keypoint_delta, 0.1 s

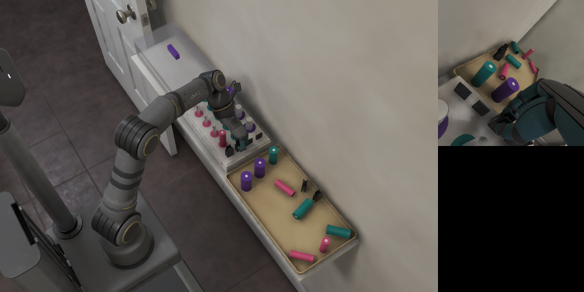R 7 1268 845, 4 100 0, 54 -2 -84, 13, tips 13 25 105, 16 51 105, 3 51 105. Base. Camera 1347, -4 83 55, 100 4 0

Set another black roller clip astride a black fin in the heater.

R509462491488501514509500487t500490500i500513499m500511500 B500500500
